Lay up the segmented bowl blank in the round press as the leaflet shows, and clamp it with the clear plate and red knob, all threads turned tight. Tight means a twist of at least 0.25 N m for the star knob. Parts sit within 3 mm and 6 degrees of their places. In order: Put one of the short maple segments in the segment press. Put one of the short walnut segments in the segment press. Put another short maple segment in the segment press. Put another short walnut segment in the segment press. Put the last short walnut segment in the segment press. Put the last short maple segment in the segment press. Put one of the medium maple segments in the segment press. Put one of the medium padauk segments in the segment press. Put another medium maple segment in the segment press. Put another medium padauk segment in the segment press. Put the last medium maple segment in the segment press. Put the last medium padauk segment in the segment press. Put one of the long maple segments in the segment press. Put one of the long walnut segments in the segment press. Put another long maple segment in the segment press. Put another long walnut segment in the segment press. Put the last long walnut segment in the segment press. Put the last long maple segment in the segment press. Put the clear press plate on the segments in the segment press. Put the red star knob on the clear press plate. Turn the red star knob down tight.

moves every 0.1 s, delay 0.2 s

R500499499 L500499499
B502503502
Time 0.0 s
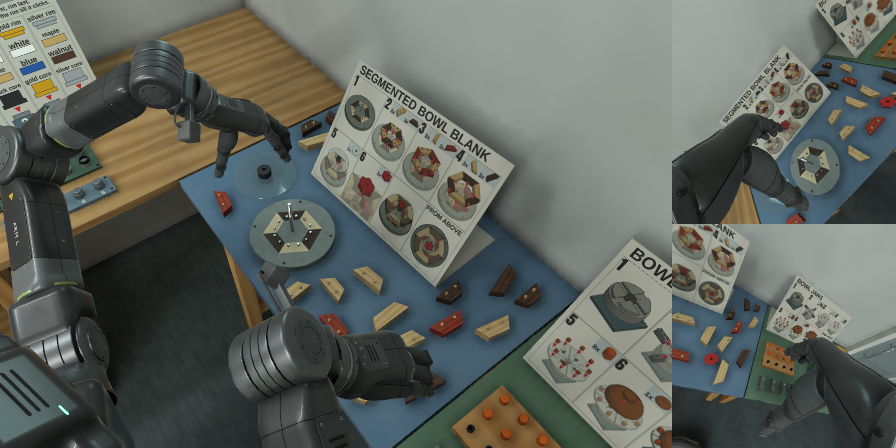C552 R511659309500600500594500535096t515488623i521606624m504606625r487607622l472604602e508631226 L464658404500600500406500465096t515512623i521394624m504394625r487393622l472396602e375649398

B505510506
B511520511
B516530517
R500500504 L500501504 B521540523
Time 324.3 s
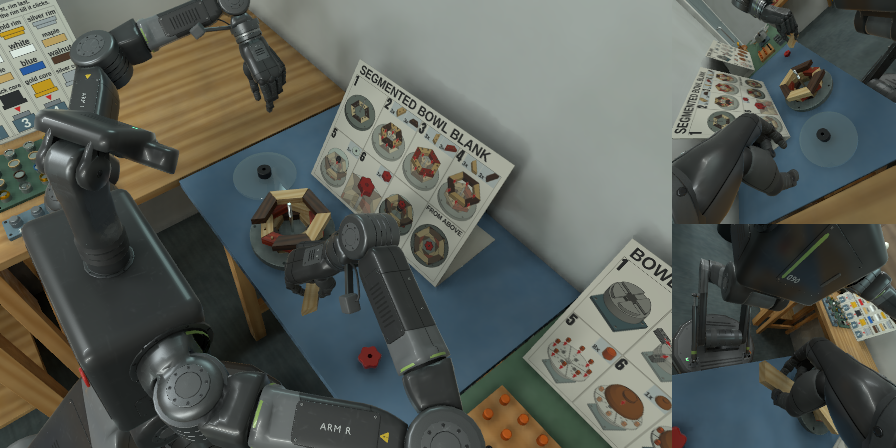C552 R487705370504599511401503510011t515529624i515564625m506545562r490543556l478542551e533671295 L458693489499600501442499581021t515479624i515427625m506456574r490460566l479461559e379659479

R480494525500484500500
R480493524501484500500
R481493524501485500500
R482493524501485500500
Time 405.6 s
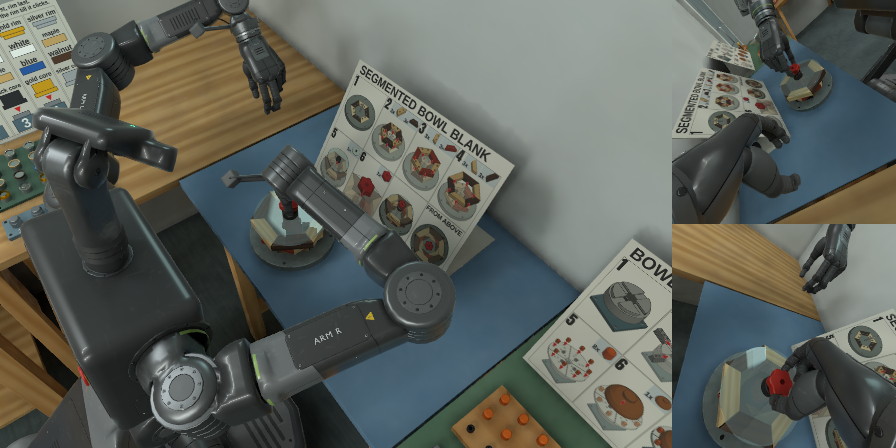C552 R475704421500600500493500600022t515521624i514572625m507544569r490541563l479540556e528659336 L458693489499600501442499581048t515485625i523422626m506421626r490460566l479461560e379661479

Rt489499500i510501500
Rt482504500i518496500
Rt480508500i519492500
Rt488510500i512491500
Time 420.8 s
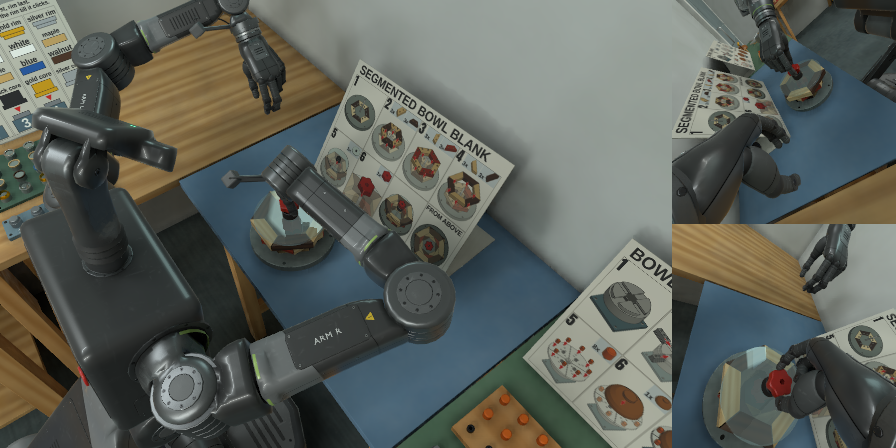C552 R476704421500600500493500600019t506523624i524570625m507544569r490541563l479540556e529659336 L458693489499600501442499581048t515485625i523422626m506421626r490460566l479461560e379661479

Rt505497500i497503500
Rt505495500i498506500
R500499499t501495500i500505500
Rt491498500i508502500
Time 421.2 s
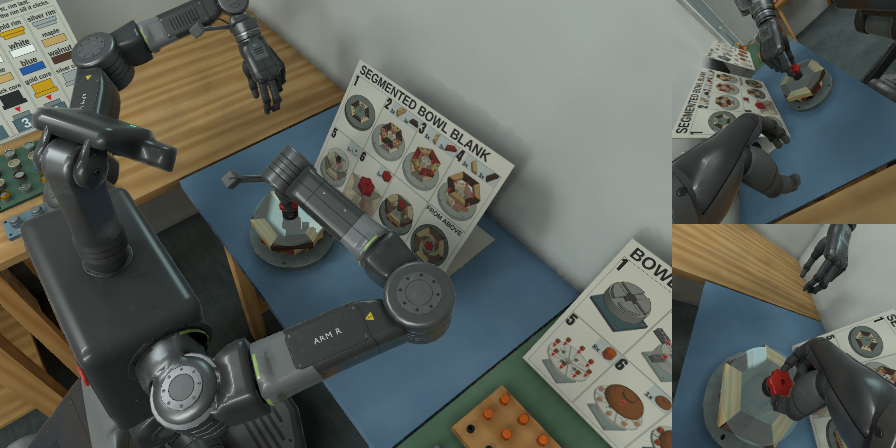C552 R475704421500600500492500600021t513521624i515572625m507544569r490541563l479540556e529659336 L457693489499600501442499581048t515485625i523422626m506421626r490460566l479461560e379661479

Rt483503500i516497500
Rt480508500i519492500
Rt486510500i513491500
Rt496511500i504490500
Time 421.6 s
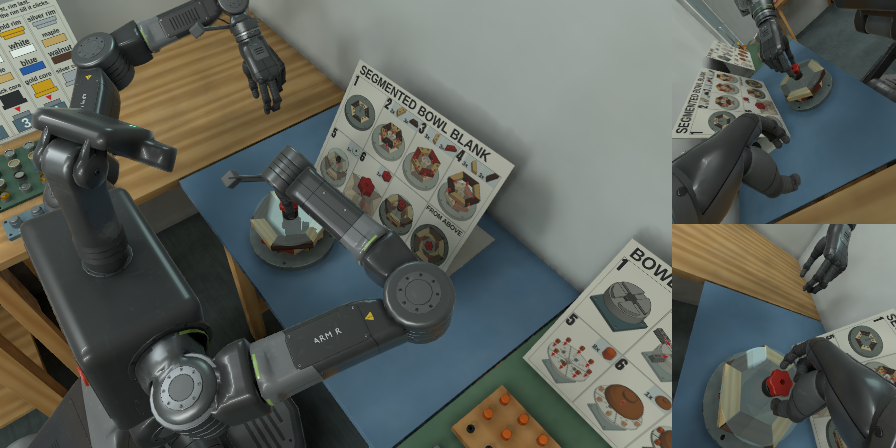C552 R475704421500600500493500600028t507517624i523576625m507544569r490541563l479540556e528659336 L458693489499600501442499581048t515485625i523422626m506421626r490460566l479461560e379661479

Rt505512499i496489498
Rt509512499i493488497
Rt510508500i494492498
Rt510507500i494493498
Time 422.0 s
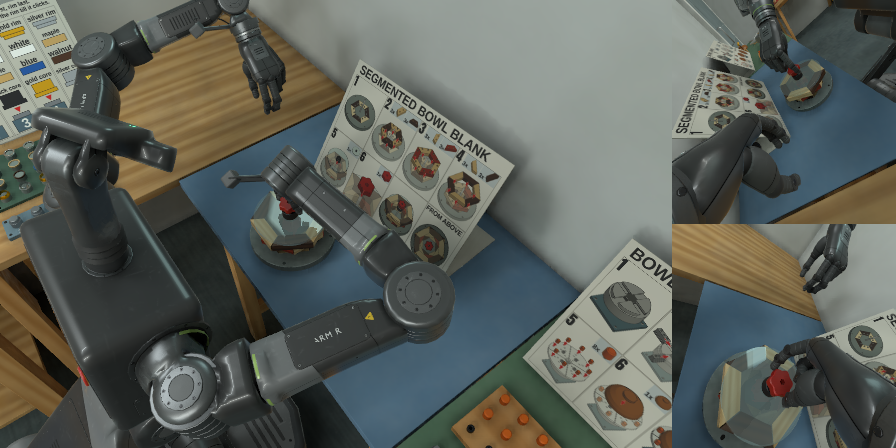C552 R475704421500600500493500600011t495528625i534565625m507544569r490541563l479540556e528659336 L458693489499600501442499581048t515485625i523422626m506421626r490460566l479461560e379661479

Rt512506500i493494498
Rt514506499i492494498
Rt515506499i491495498
Rt516506498i490494497
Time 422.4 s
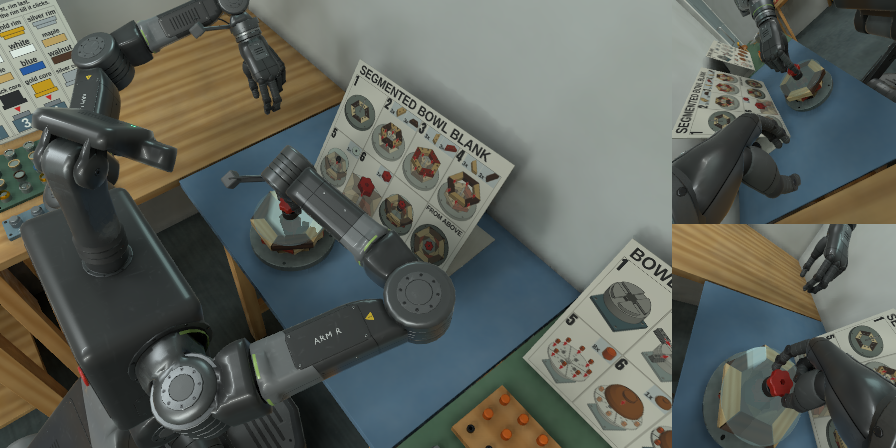C552 R475704421500600500493500600012t497528624i531565625m507544569r490541563l479540556e529659336 L458693489499600501442499581048t515485625i523422626m506421626r490460566l479461560e379661479

Rt517507498i490493497
Rt517509499i492492498
Rt515511498
Rt510498500i495503500
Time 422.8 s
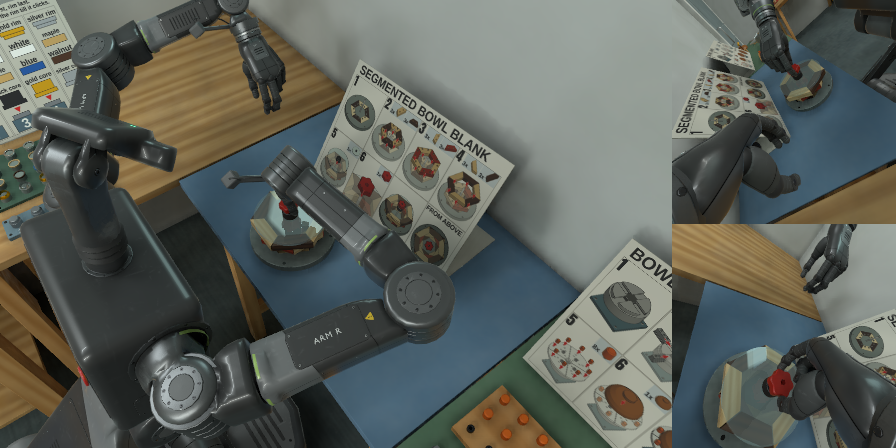C552 R475704421500600500492500600019t504523623i521570625m507544569r490541563l479540556e529659336 L457693489499600501442499581048t515485625i523422626m506421626r490460566l479461560e379661479

Rt509495500i496505500
Ri497505500
Rt497498500i505503500
Rt486501500i514499500
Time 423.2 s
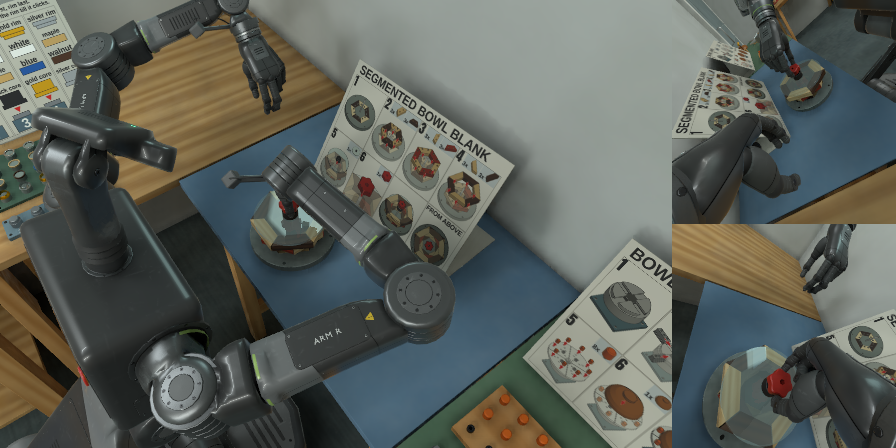C552 R476704421500600500492500600025t514519624i514574625m507544569r490541563l479540556e529659336 L458693489499600501442499581048t515485625i523422626m506421626r490460566l479461560e379661479

Rt480506500i520494500
Rt482509500i517491500
Rt492510500i508491499
Rt502511500i498489499
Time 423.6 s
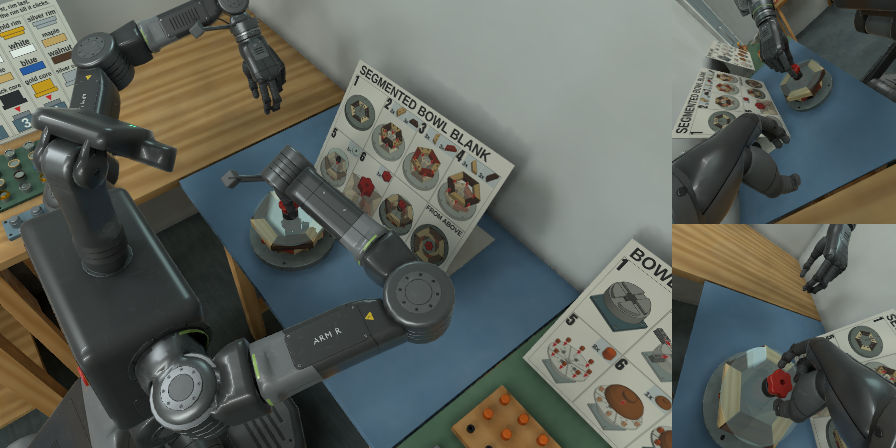C552 R475704421500600500493500600026t503518624i528575625m507544569r490541563l479540556e528659336 L458693489499600501442499581048t515485625i523422626m506421626r490460566l479461560e379661479

Rt508513500i493488498
Rt510508500i493491498
Rt510507500i494493498
Rt511506500i494494498
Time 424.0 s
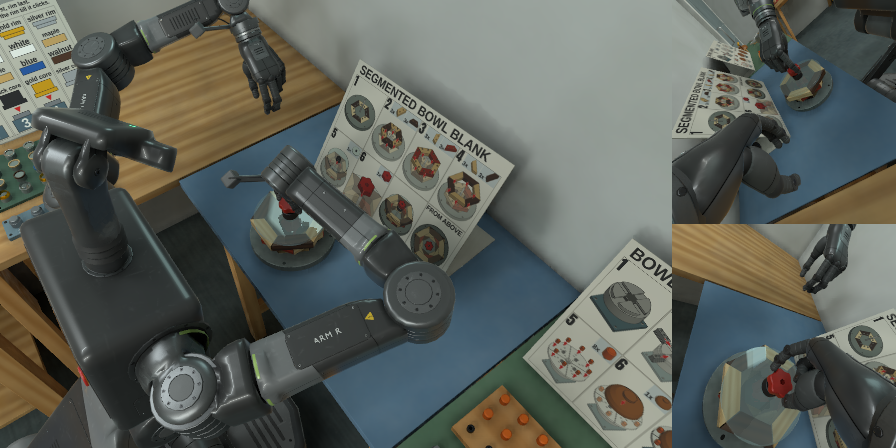C552 R475704421500600500493500600010t496528624i534564625m507544569r490541563l479540556e528659336 L458693489499600501442499581048t515485625i523422626m506421626r490460566l479461560e379661479

Rt513506500i493495498
Rt514506499i491495497
Rt517505499i490495498
Rt519506499i490494498
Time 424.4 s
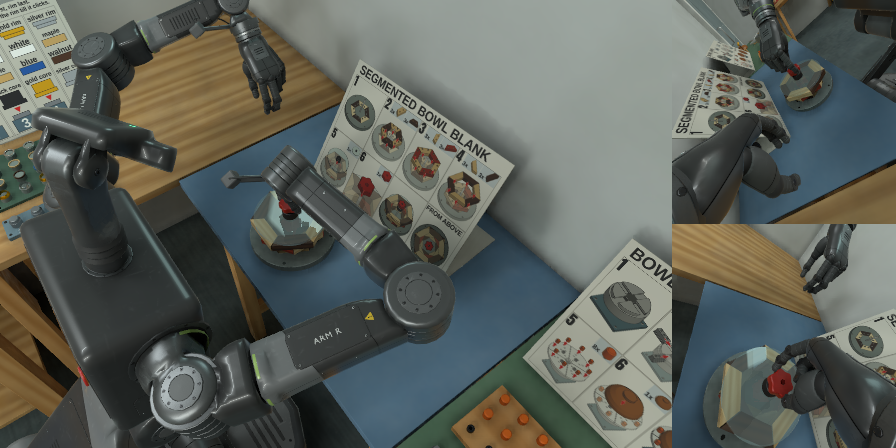C552 R475704421500600500492500600012t497528623i531565625m507544569r490541563l479540556e529659336 L458693489499600501442499581048t515485625i523422626m506421626r490460566l479461560e379661479

Rt519507499i491492498
Rt518509499i492491498
R500499498t513510499i495491498
Rt510505499i498496499
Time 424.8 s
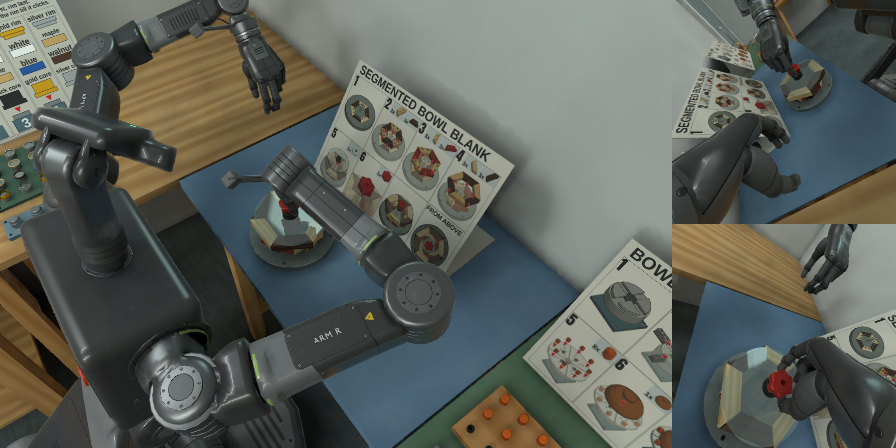C552 R475704421500600500492500600019t503523623i520571625m507544569r490541563l479540556e529659336 L457693489499600501441499581048t515485625i523422626m506421626r490460566l479461560e379661479

Rt510497500i499503500
Rt510494501i498506500
Ri499505500
Rt501497500i500503500
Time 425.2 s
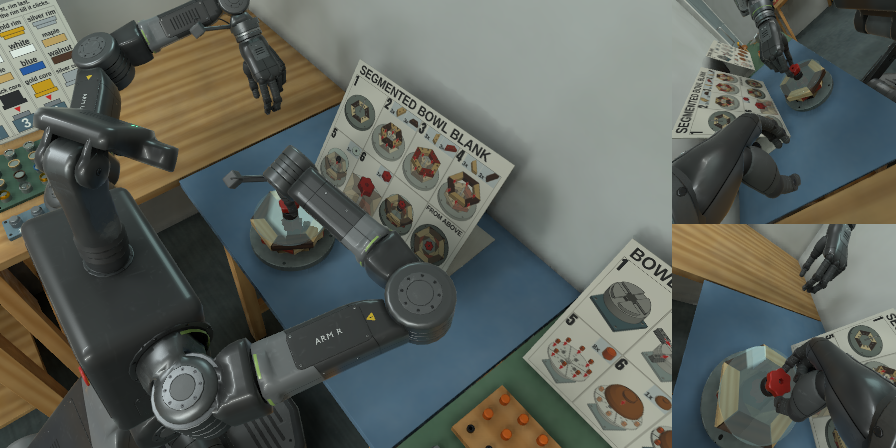C552 R476704421500600500493500600021t508522623i515572625m507544569r490541563l479540556e529659336 L458693489499600501442499581048t515485625i523422626m506421626r490460566l479461560e379661479

Rt499498500i502501500
Rt498499500
Rt500501500i499500500
Rt499500500i499500500m500500504r500500502l500500501
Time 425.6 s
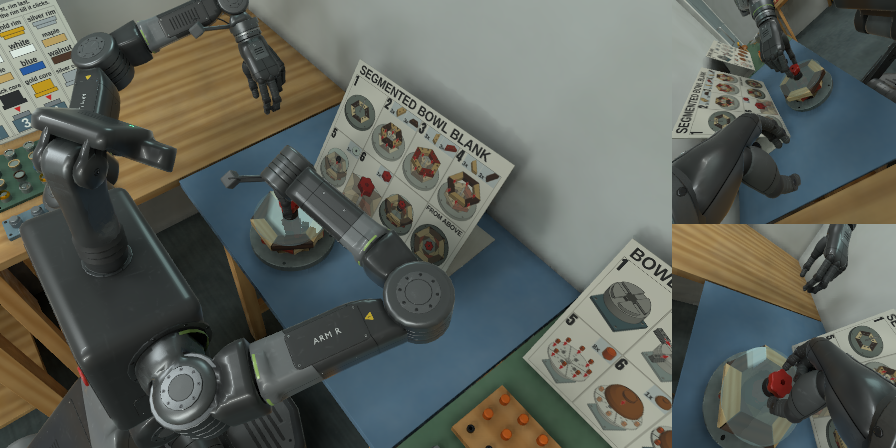C552 R475704421500600500493500600029t516516624i514577625m507544569r490541563l479540556e528659336 L458693489499600501442499581048t515485625i523422626m506421626r490460566l479461560e379661479

Ri500500501m500500505l500500502
Rt499499500i501501500r500500502
Rt500498500i501502500r500500502l500500502
Rr500499502l500499502
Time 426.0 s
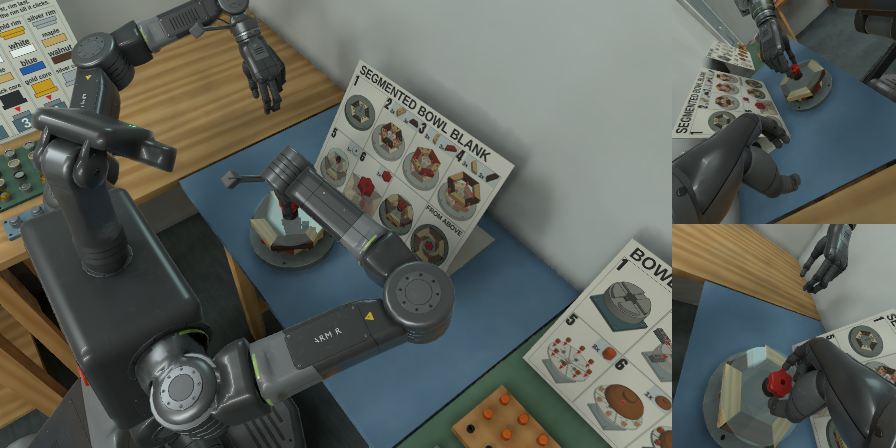C552 R475704421500600500493500600029t515516624i514578625m507544573r490541564l479540557e528659336 L458693489499600501442499581048t515485625i523422626m506421626r490460566l479461560e379661479

hold
R500500499
hold
R500500498
R500500498
hold
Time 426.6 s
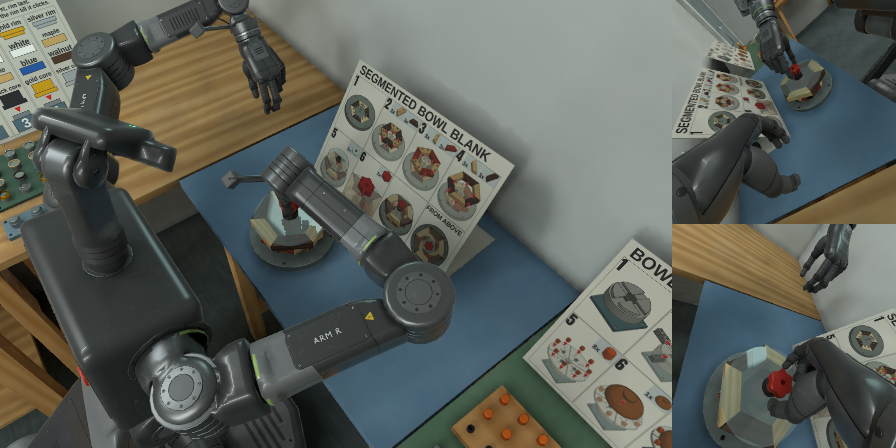C552 R475704421500600500493500600032t515515624i515579625m507544574r490540566l479539560e528659336 L458693489499600501442499581048t515485625i523422626m506421626r490460566l479461560e379661479

R500500499
R500500499
hold
hold
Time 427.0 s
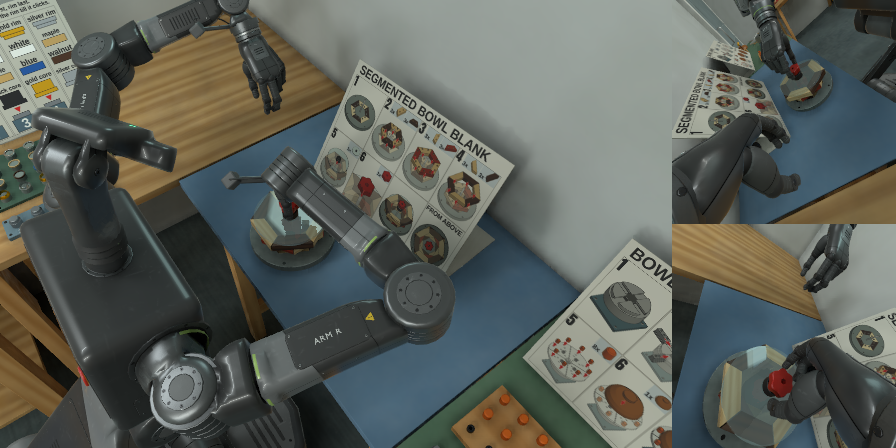C552 R475705421500600500493500600032t515515624i515579625m507544574r490540566l479539560e529660336 L458693489499600501442499581048t515485625i523422626m506421626r490460566l479461560e379661479

hold
R500500499
R500501499
hold
R499499498
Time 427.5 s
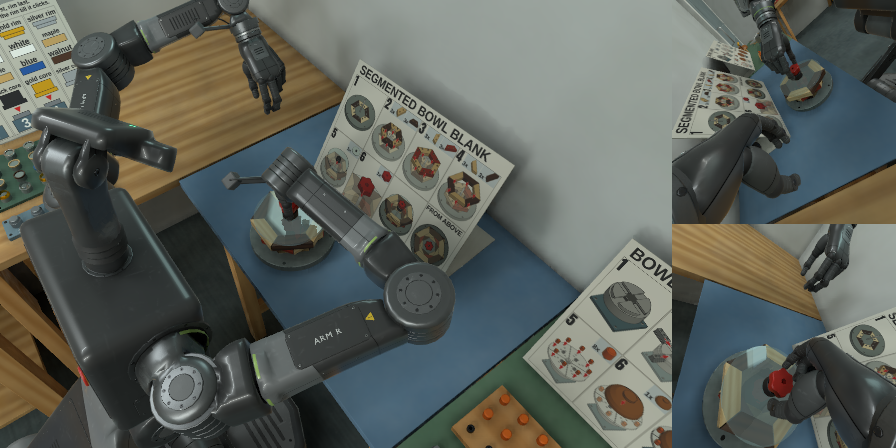C552 R476705421500600500493500600032t515515624i515579625m507544574r490540566l479539560e529660336 L458693489499600501442499581048t515485625i523422626m506421626r490460566l479461560e379661479

hold
hold
R500498499
R500497499
hold
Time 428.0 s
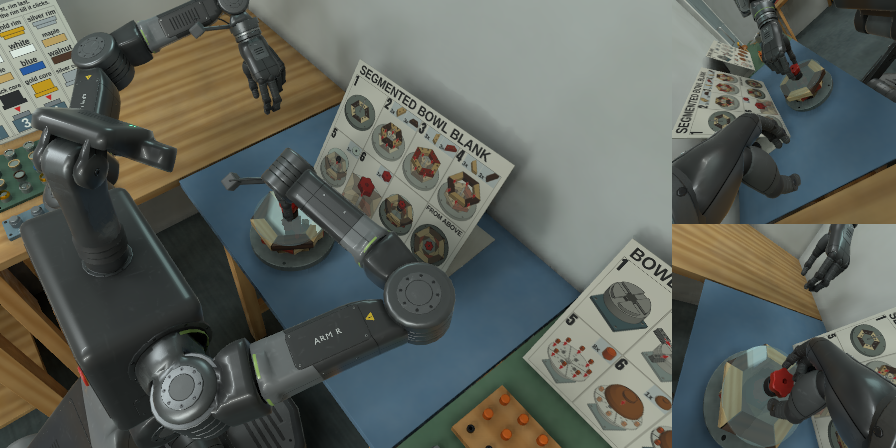C552 R475705421500600500493500600032t515515624i515579625m507544574r490540566l479539560e529660336 L458693489499600501442499581048t515485625i523422626m506421626r490460566l479461560e379661479

R499497498
R499497498
R500497499
R500498499
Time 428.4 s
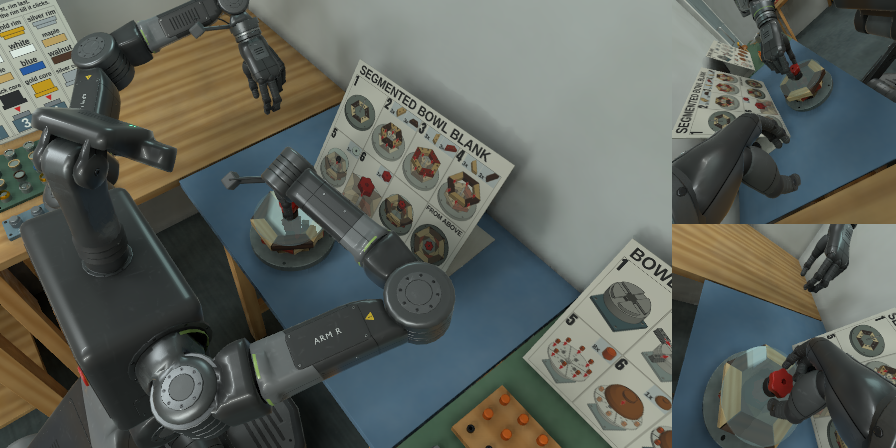C552 R475705421500600500493500600032t515515624i515579625m507544574r490540566l479539560e529660336 L458693489499600501442499581048t515485625i523422626m506421626r490460566l479461560e379661479

hold
hold
Rt500505500i500495500
hold
Rt500505500i500495500
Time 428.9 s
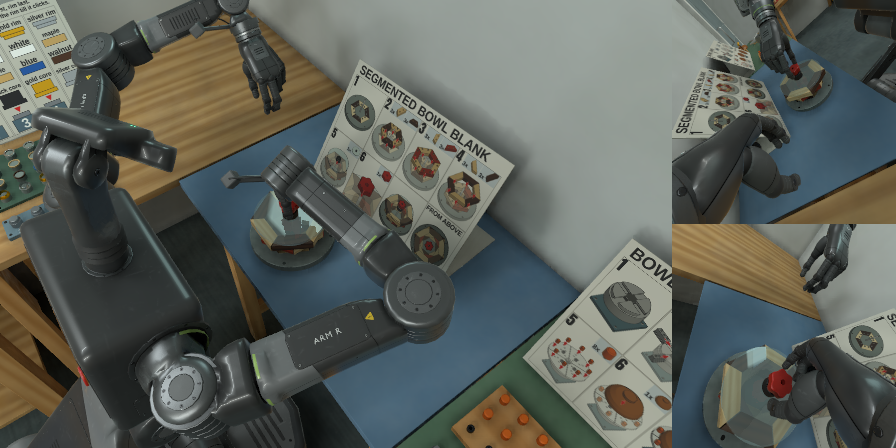C552 R475704421500600500493500600032t515515624i515579625m507544574r490540566l479539560e529659336 L458693489499600501442499581048t515485625i523422626m506421626r490460566l479461560e379661479

Rt500504500i500495500
Ri500495500
Rt500498500i500498500
Rt500503499i500495499m500500499r500500499l500500499
Rt501509499i501491498m500500497r500500497l500500497
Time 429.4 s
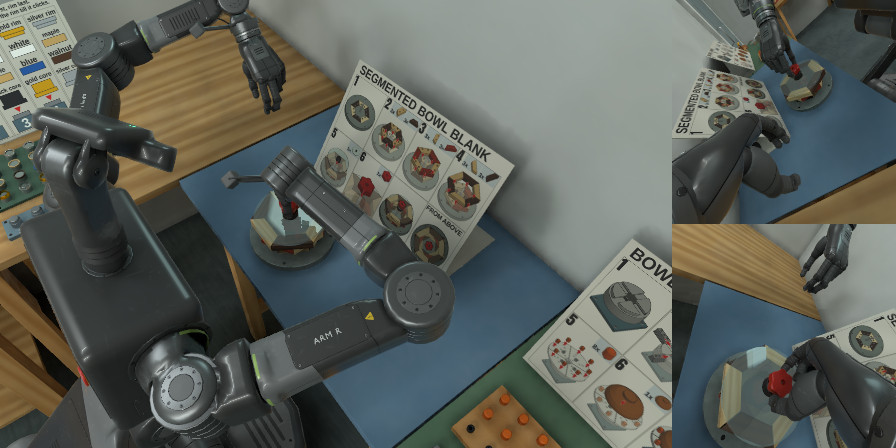C552 R475704421500600500493500600024t515519624i515572626m507544574r490540566l479539560e529659336 L458693489499600501442499581048t515485625i523422626m506421626r490460566l479461560e379661479

Rt501513498i502487497l501500497
Rm500500497r500500497
Rt501513498i501487498m500500497r500500497l501501497
Ri501487497m500500497r500500497
Rm500500497r500500497l500500498
Rm500500497r500500497l500500498
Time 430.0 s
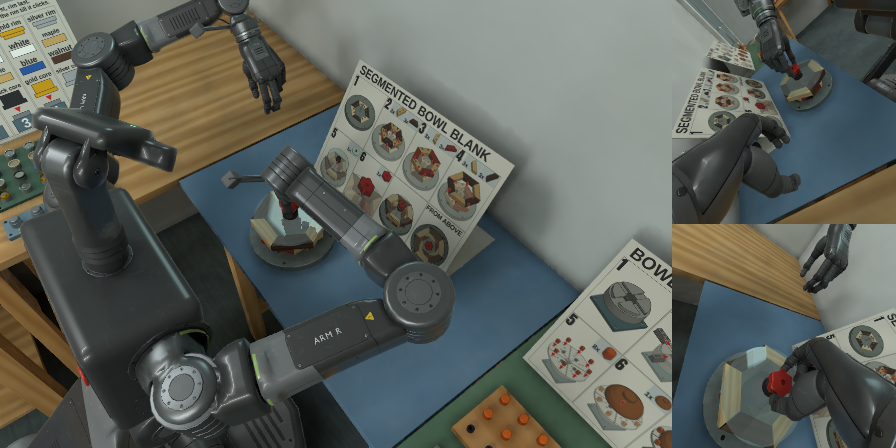C552 R475704421500600500493500600022t515521624i516571625m507544570r490540562l479539556e529659336 L458693489499600501442499581048t515485625i523422626m506421626r490460566l479461560e379661479

hold
Rm500500497r500501497l500501498
hold
Rm500500497l500501499
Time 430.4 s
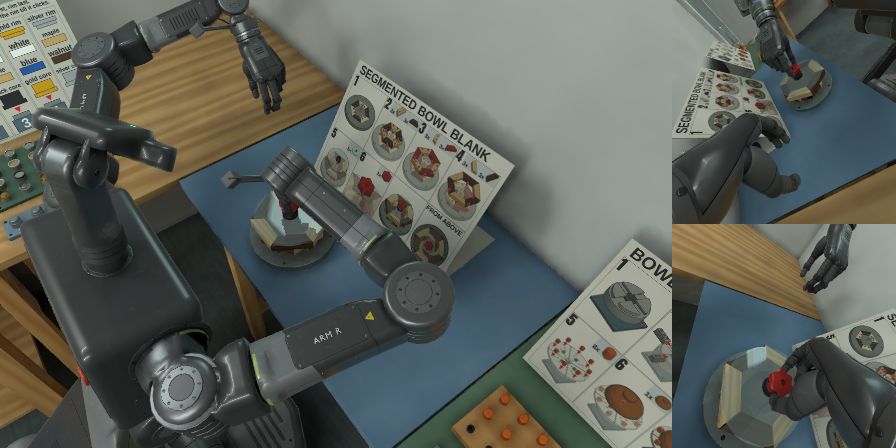C552 R475704421500600500493500600022t515521624i515571625m507544566r491540559l479540553e528659336 L458693489499600501442499581048t515485625i523422626m506421626r490460566l479461560e379661479

Rm500501498r499501499l500501499
hold
hold
Rr500502499
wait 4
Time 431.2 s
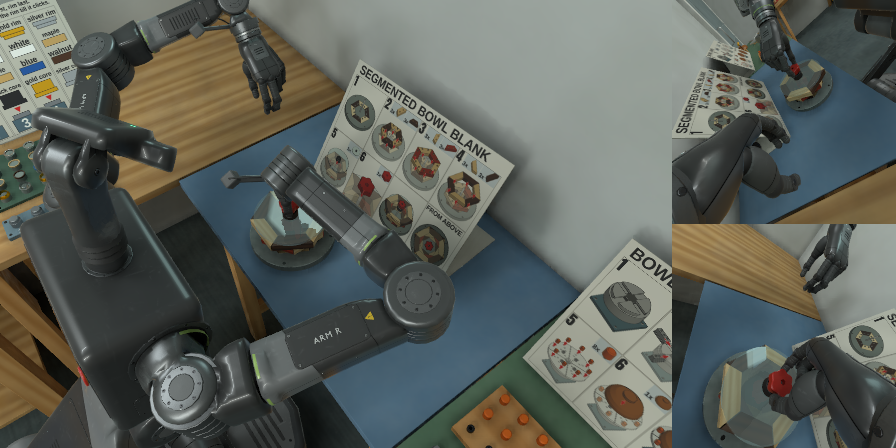C552 R475704421500600500493500600022t515521624i515571625m507545563r490543556l478542551e528659336 L458693489499600501442499581048t515485625i523422626m506421626r490460566l479461560e379661479

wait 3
R500499498500503500500
R500499498500509500500
R500499499500514500500
R500499499500516500500
R500499498500517500500
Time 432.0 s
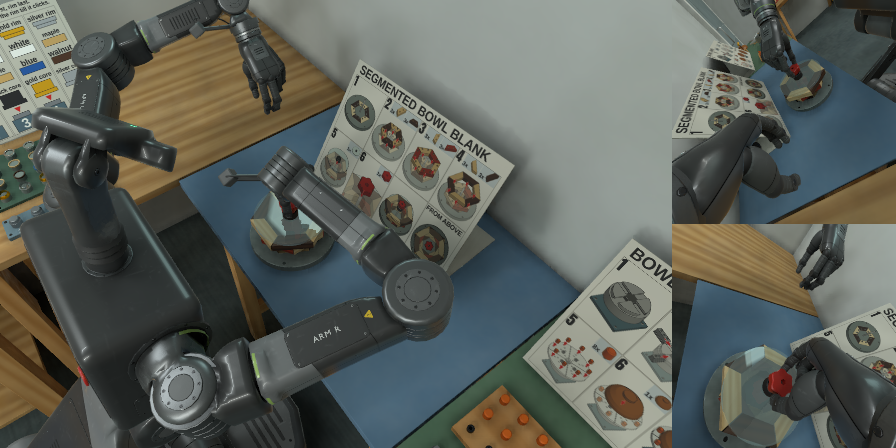C552 R475704421500600500501500600022t513521624i516572625m507545563r490543556l478542551e528659337 L458693489499600501442499581048t515485625i523422626m506421626r490460566l479461560e379661479

R500499498500517500500t506513498
R501499498500514500500t509513498
R501499499500510499500
R500499499500508499500t512513498
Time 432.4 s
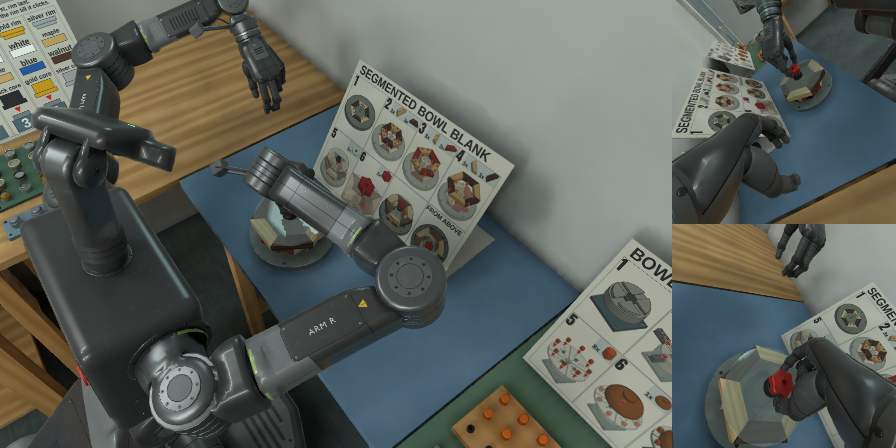C552 R475704421499600500523500597022t508521624i517571625m507545563r490543556l478542551e526656340 L457693489499600501442499581048t515485625i523422626m506421626r490460566l479461560e379661479

R500499499500507500500
R501499499500506500500
R501499499500506500500
R500498499500506500500
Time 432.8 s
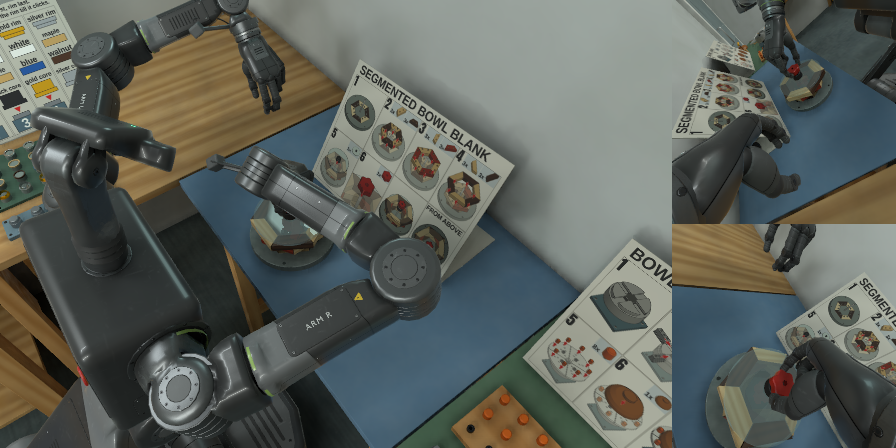C552 R474704421500600500533500594021t516522624i517571625m507545563r490543556l478542551e525655343 L457693489499600501442499581048t515485625i523422626m506421626r490460566l479461560e379661479

R500498499500506499500
R501499499500507499500
R501499499500507500500
R500499499500506500500t502512498i499489498
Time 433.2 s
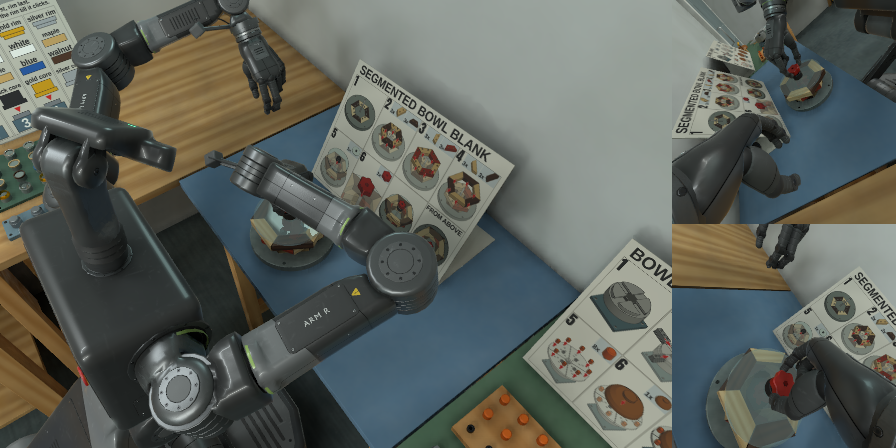C552 R474704422500600500540500592021t516521624i517570625m507545563r490543556l478542551e524654345 L458693489499600501442499581048t515485625i523422626m506421626r490460566l479461560e379661479

R500498498500506500500t499510498
R500498498500506500500
R501499498500506500500
R500499499500505499500
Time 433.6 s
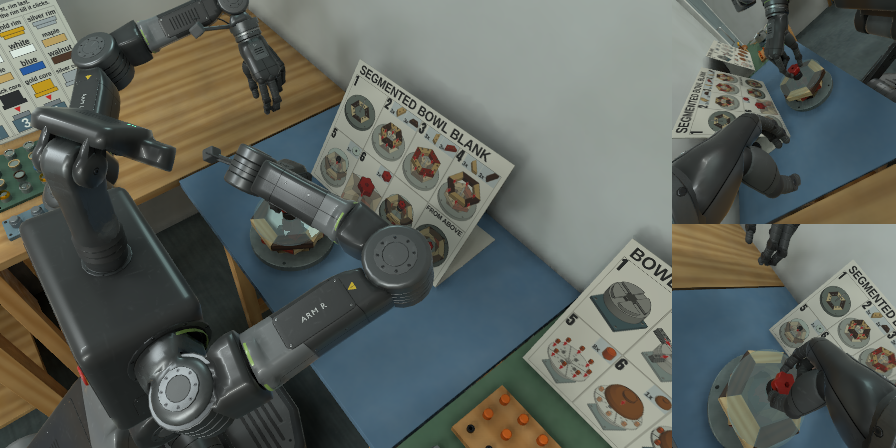C552 R474704422500600500548500588018t518524624i516570625m507545563r490543556l478541551e522653347 L457693489499600501442499581048t515485625i523422626m506421626r490460566l479461560e379661479

R500499499500506499500
R500499499500506500500
R501499498500506500500
R500499499499508500500
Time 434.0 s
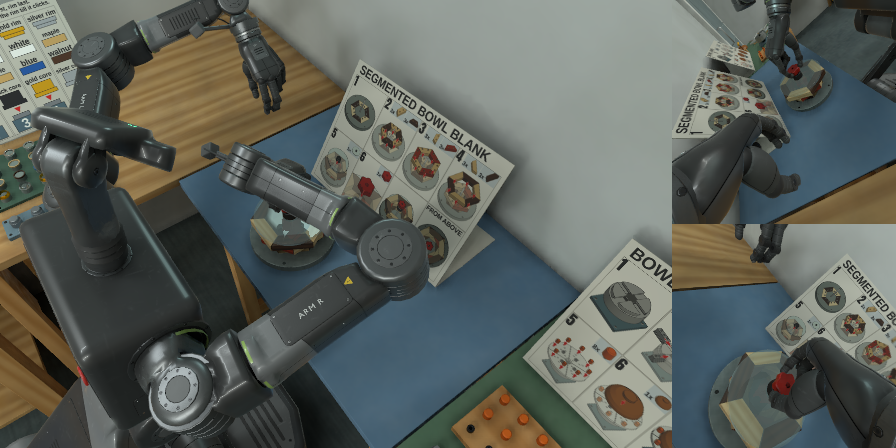C552 R473704423500600500554500584018t517524624i515569625m507545563r490543556l478542551e521652349 L458693489499600501442499581048t515485625i523422626m506421626r490460566l479461560e379661479

R500499500499512500500
R501499499500515500500
R501499499500516500500t498507498i501491497
R501499499500517499500t498509498i502488497
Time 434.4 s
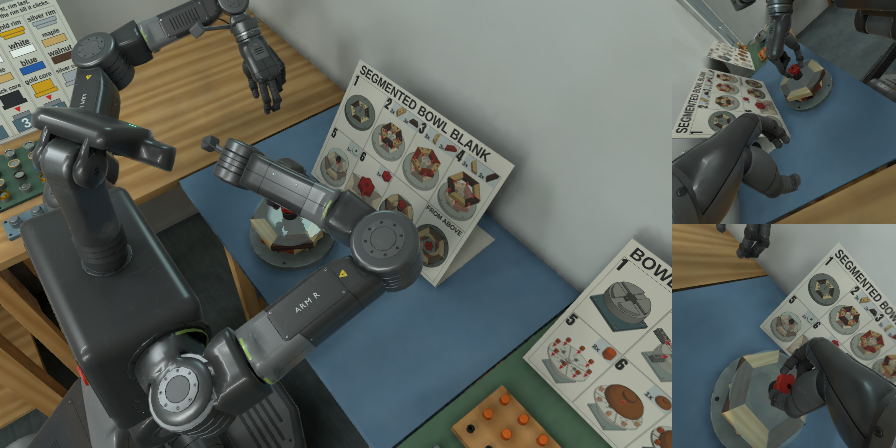C552 R473704423500600500565500576014t519527624i515567625m507545563r490543556l478542551e518652352 L458693489499600501442499581048t515485625i523422626m506421626r490460566l479461560e379661479

R502499499500517499500i501489497
R502498498499513500500
Rt500509498i500491498
R501499497500502500500t501510498i500490498
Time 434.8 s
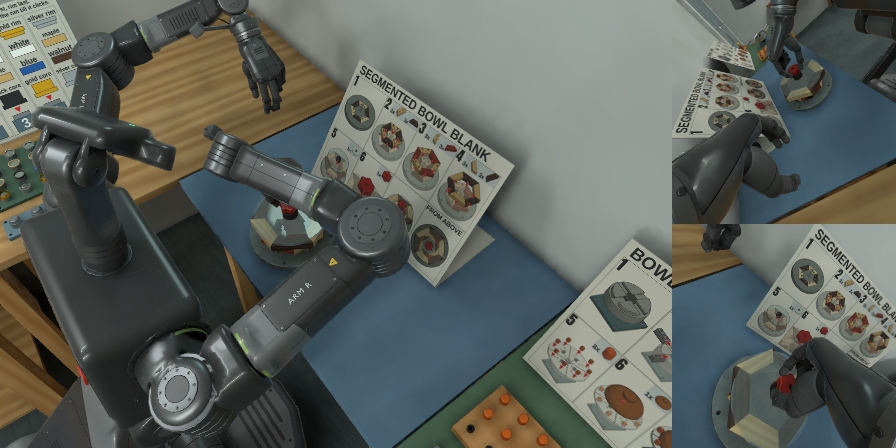C552 R473704424500600501581500559012t516527623i517564624m507545563r490543556l478542551e514651358 L457693489499600501442499581048t515485625i523422626m506421626r490460566l479461560e379661479

R501499496t500510498
hold
R502499497499507499500t498509498i501489497
R502499499499519500500t498509498
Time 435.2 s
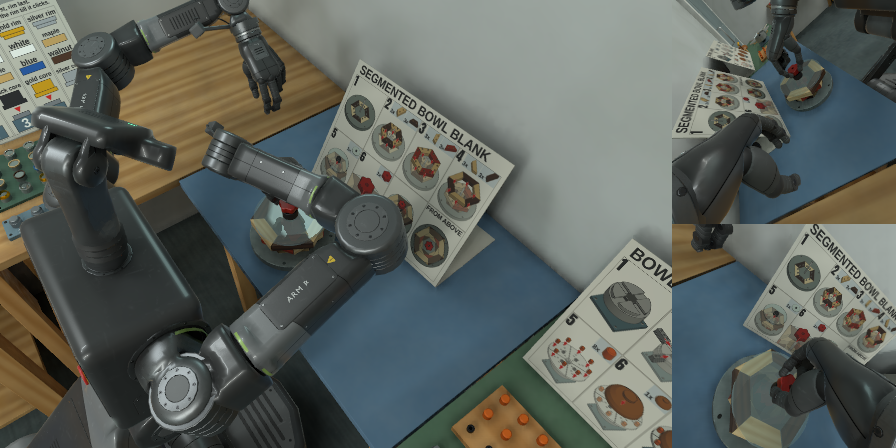C552 R473704425500600501583500556009t518530623i516563625m507545563r490543556l478542551e513651359 L458693489499600501442499581048t515485625i523422626m506421626r490460566l479461560e379661479

R503499500499529500500t498509498i501489497
R504499499499532500500t498509498
R505499497499532500500t499509498i501491497
R505499497499532500500i500492498
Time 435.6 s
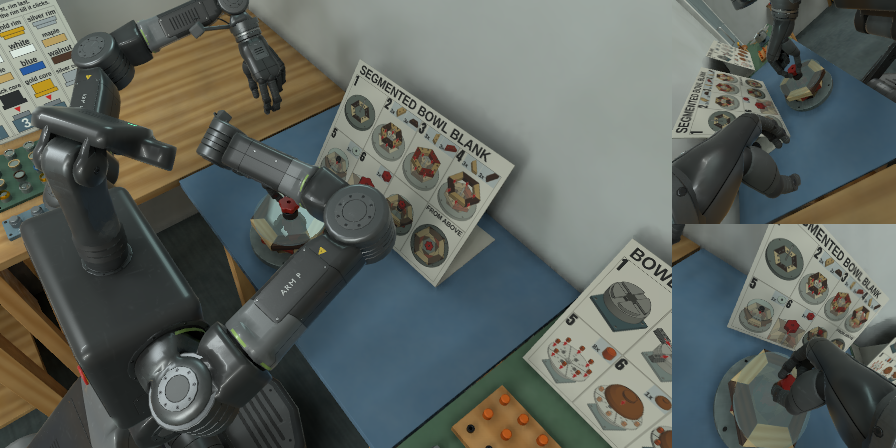C552 R474704426500600500595500530004t517533623i517559624m507545563r490543556l478542551e509651363 L457693489499600501442499581048t515485625i523422626m506421626r490460566l479461560e379661479

R504499499499532499500
R502498499500532499500t498507498i500494498
R499498498500532500500t498506498i500495498
R499498497500526500500
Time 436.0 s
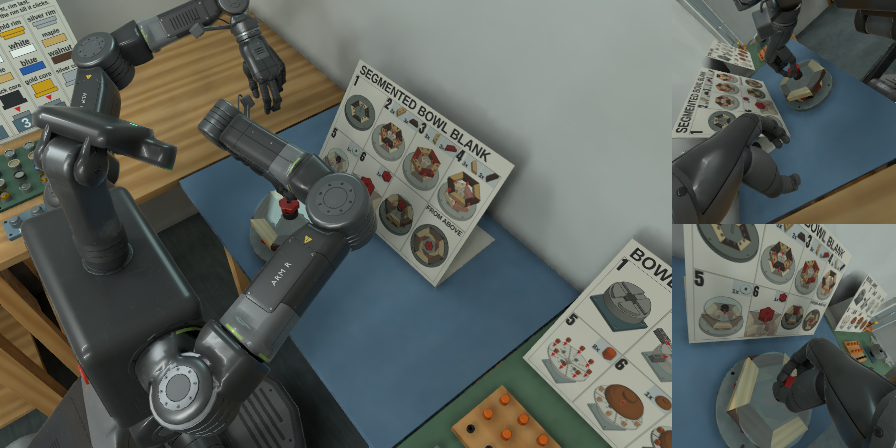C552 R476705427500600500599500484000t518539622i517552623m507545563r490543556l478542551e502652370 L458693489499600501442499581048t515485625i523422626m506421626r490460566l479461560e379661479

R498498497t499505499
R498498496500504501500t500505499
Ri501495499
Rt500505498
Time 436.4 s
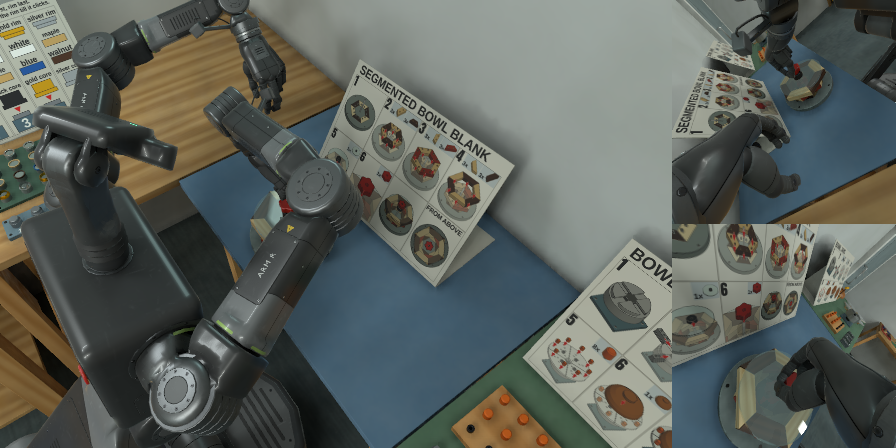C552 R476704427501600500590499457000t516540622i517552623m507545563r490543556l478542551e496647373 L458693489499600501442499581048t515485625i523422626m506421626r490460566l479461560e379661479

R499499498500500500500t500503499i500498500m500500501r500500501
Rt499492501i498509501m500500502r500499502l500499501
Rt499480502i498522502m500499506r500499505l501498505
Rt499477502i498526502m500499506r500498505l501498508
